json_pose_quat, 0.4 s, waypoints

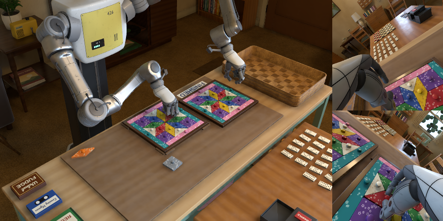R 483 79 27, 3 1 -100, 100 -4 3, 3, tips 17 36 123, 19 64 124, 7 47 73, -11 44 66. L 617 369 142, 0 0 -100, -100 -9 0, 11, tips 17 -32 122, 18 -70 124, 7 -47 80, -11 -44 71. Base. Camera 1460 -905 1092, -57 56 -60, 70 71 0
{"right": {"position": [0.483, 0.079, 0.027], "rotation": [0.009, 0.721, 0.693, 0.014], "gripper": 0.003, "thumb": [0.017, 0.036, 0.123], "index": [0.019, 0.064, 0.124], "middle": [0.007, 0.047, 0.073], "ring": [-0.011, 0.044, 0.066]}, "left": {"position": [0.617, 0.369, 0.142], "rotation": [0.001, 0.737, -0.676, 0.002], "gripper": 0.011, "thumb": [0.017, -0.032, 0.122], "index": [0.018, -0.070, 0.124], "middle": [0.007, -0.047, 0.080], "ring": [-0.011, -0.044, 0.071]}, "base": [0.000, 0.000, 0.000]}

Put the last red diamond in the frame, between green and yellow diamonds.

{"right": {"position": [0.483, 0.066, 0.049], "rotation": [-0.005, 0.709, 0.705, -0.002], "gripper": 0.012, "thumb": [0.016, 0.031, 0.122], "index": [0.018, 0.069, 0.124], "middle": [0.007, 0.047, 0.078], "ring": [-0.011, 0.043, 0.070]}, "left": {"ring": [-0.011, -0.044, 0.070]}}
